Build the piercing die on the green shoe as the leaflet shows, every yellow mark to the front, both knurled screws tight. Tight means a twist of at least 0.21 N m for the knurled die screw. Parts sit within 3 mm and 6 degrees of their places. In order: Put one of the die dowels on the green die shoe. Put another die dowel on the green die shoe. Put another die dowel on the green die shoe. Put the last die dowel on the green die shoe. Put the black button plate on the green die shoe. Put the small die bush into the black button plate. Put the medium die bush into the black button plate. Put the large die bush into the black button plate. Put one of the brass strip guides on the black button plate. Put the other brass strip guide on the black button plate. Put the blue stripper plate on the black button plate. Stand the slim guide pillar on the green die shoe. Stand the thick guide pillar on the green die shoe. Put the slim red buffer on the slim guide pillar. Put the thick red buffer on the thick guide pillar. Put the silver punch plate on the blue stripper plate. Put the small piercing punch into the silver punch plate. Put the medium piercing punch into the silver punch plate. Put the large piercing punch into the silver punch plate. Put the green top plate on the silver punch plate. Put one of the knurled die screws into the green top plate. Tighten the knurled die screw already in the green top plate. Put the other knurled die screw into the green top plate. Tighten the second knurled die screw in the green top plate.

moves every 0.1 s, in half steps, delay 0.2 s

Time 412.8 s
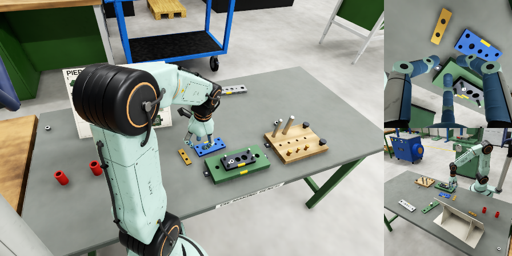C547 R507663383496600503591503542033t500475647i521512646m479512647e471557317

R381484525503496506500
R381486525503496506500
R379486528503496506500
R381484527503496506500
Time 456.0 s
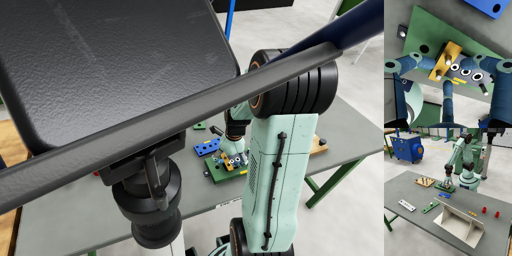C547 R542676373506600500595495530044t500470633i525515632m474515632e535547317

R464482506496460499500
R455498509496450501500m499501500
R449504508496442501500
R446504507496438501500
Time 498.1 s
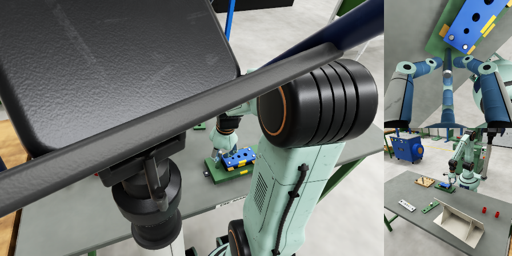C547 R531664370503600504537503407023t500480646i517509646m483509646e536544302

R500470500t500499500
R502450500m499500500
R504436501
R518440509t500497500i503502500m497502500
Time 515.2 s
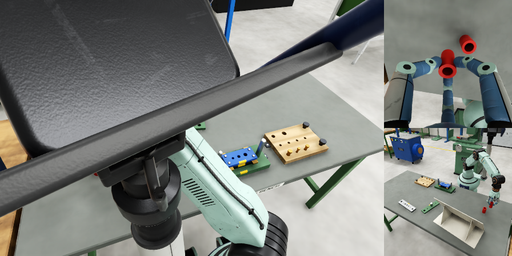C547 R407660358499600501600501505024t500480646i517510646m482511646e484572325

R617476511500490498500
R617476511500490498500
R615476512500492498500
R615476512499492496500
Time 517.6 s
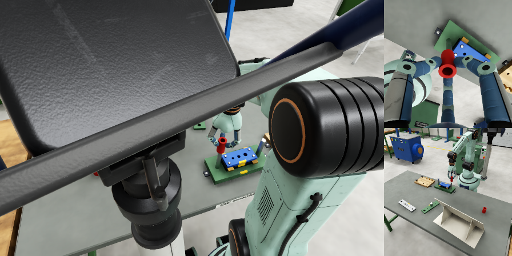C547 R530644369500600500593500537024t500480646i517510646m482511646e537543291

R503508504i493493496
R505518505
R503520506
R500518502
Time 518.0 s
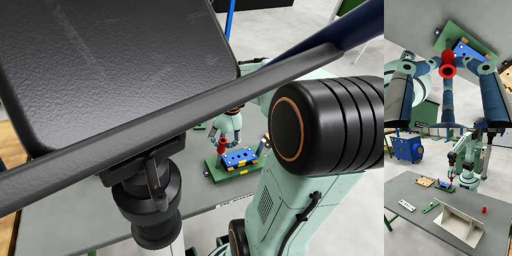C547 R530645370500600500593500537024t500480646i517509646m482511646e537543292

R500524500
R500536500
R500544500
R500548500
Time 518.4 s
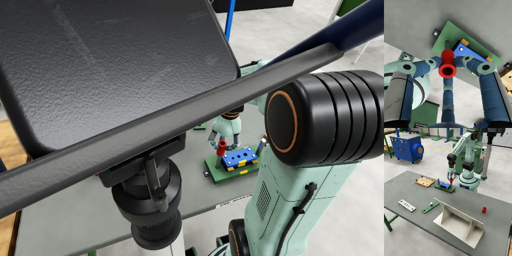C547 R531650370500600500593500537025t500479646i517509646m482511646e536543295

R500550500
R500550500
R500552500i492495496
R500548500
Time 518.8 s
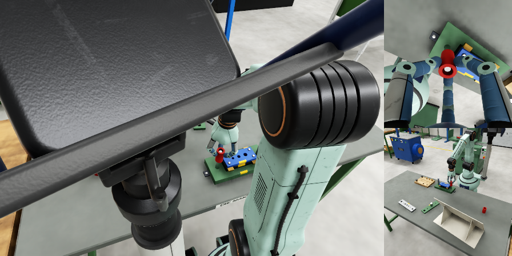C547 R531659370500600500593500537025t500479646i517509646m482511646e536544301

R500542500
R500530500
R500516500t500506498i493495497m507496497
Rt500505499i494496498m505497498
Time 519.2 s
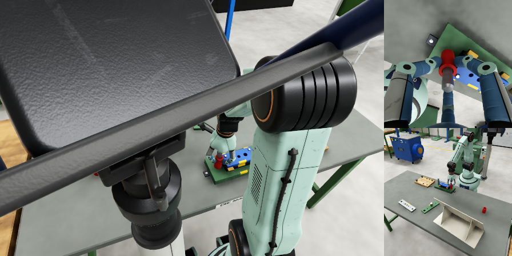C547 R531671370500600500593500537025t500479646i517510647m482511646e535545309

R500500500
Rt500505498i494496497
Rt500504498i495497498m504498498
Rt500501499i498499499m501499499
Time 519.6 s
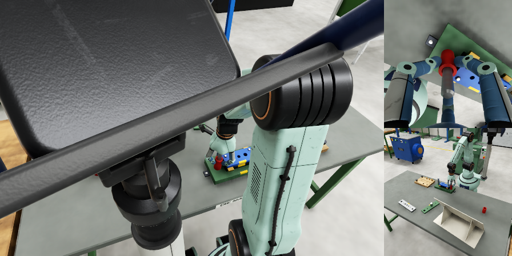C547 R531672370500600500593500537026t500479647i517510647m481511646e535546311

Rt500499500i501501500m499500500
Rt500497500i503502500m498502500
Rt500495500i505502500m496503500
Rt500493500i507504500m494504500
Rt500496500i505503500m496502501
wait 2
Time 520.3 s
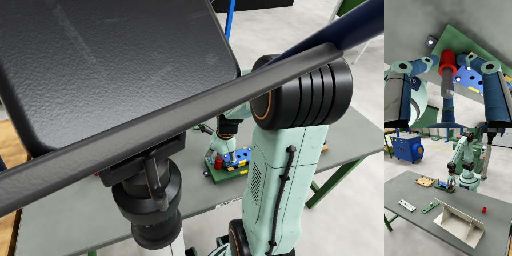C547 R531672370500600500593500537036t500473647i522512647m477514646e535546311

hold
R500498500
R500482500
R500460500
R496434499
R488414498t500497500i503502500m497501500
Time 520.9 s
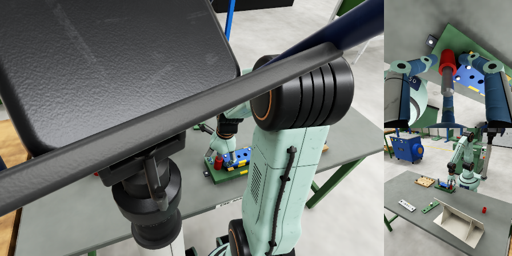C547 R531670370500600501593500537041t500472647i525514647m475515647e535545309

R465406498498502500500
R441410497498504500500
R413438498498506500500
R392468495498508502500
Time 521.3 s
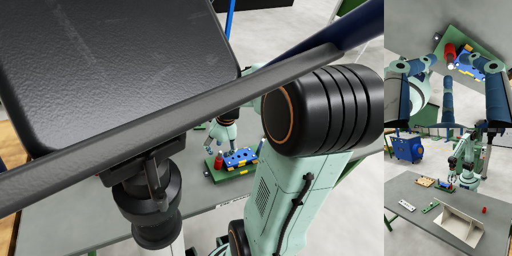C547 R528656370500600501593500537044t500470647i526515647m474515647e537543297

R382496495498508502500
R378514496498508502500
R378522496498508502500
R375524494498508502500
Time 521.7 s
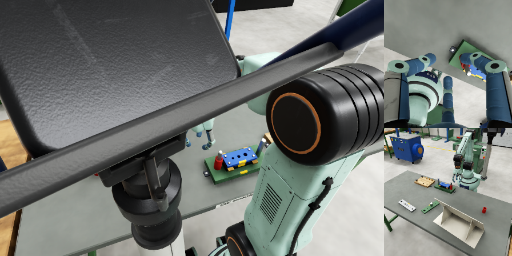C547 R506644369500600501595500532047t500469647i528516647m472516647e538543298

R375524494498506502500
R375526494500506502500
R380526495500508502500
R377524494498508502500
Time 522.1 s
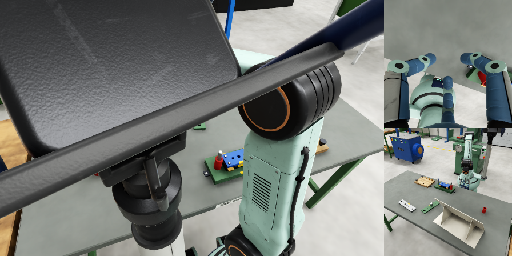C547 R483648368501600500596499527047t500469647i528516647m472516647e530546311

R380524495498508502500
R377526494501508504500
R377526494501508504500
R377524494500508502500
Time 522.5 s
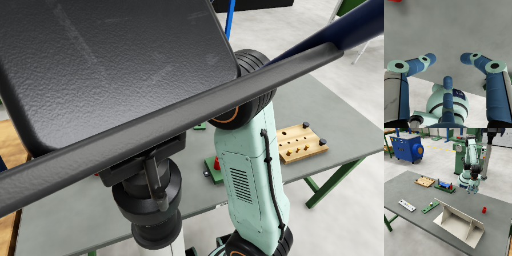C547 R453653367501600500598499521047t500469647i528516647m472516647e515553320

R384524495500506502500
R390526496500506502500
R410536496500506502500
R435546496500504502500
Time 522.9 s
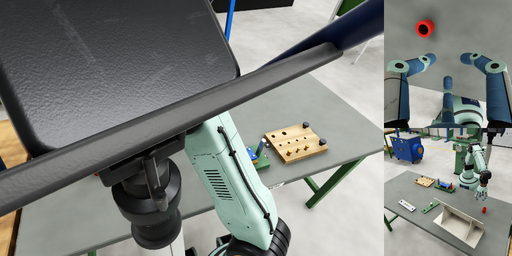C547 R427658366501600500599499516047t500469647i528516647m472516647e497563326

R463548498
R486546498
R496528501
R500508500
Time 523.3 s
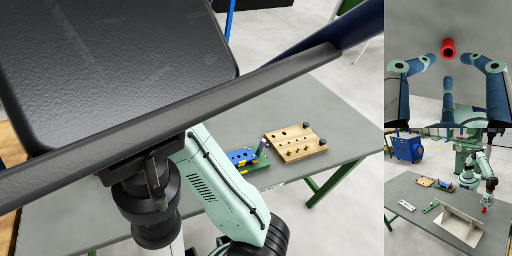C547 R413666366501600500599499512047t500469647i528516647m472516647e485574329

R500502500
hold
hold
hold
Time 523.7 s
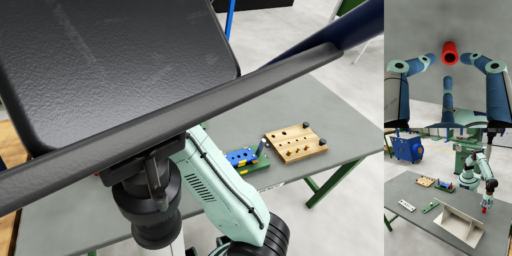C547 R412670366500600500599500513047t500469647i528516647m472516647e484575329

R501514504
R503532508498502500500t500501499i499499499m502499499
R503542508t500505499i494497498m506497498
R501540504500500500500t500503500i497498500m503499500
R500524500t500503499i496498499m504498499
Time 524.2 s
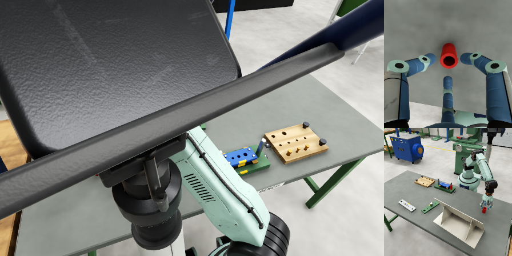C547 R412672366500600500599500512047t500469647i528516647m472516647e483576330

Rt500499500i501501500m499500500
R500502500t500499500i500500501m499500500
Rt500503501i497498501m503498501
R500500500i497498501m503498501
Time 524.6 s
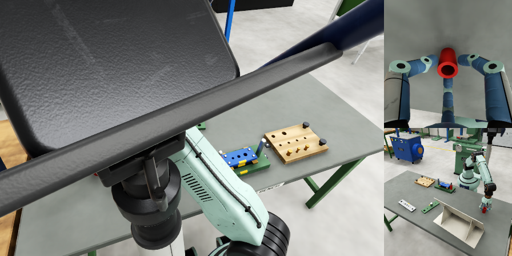C547 R412679367500600500599500512038t500473646i523514646m477513646e482578331

Rt500504500i495497500m504498500
Rt500505500i495497500m505497500
Rt500505500i495497500m505497500
Rt500501499i498499499m502499499
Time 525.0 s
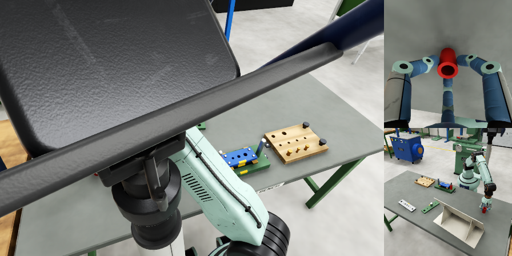C547 R412679367500600500599500512033t500475647i521512647m479512647e482578331

Rt500504498i494496497m506497497
Rt500507497i490494495m509495495
hold
Ri491496496m508496497
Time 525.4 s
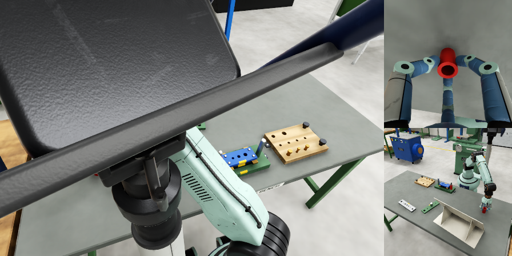C547 R412679367500600500599500512030t500476647i520511647m480511647e482578331

Rm507496497
hold
Rm507495497
R500498500
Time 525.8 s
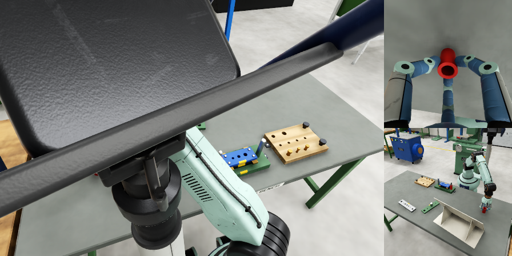C547 R412679367500600500599500512028t500477646i519511647m481511646e482578331

R500486500
R504470499
R518454501500502500500
R537448504500506500500
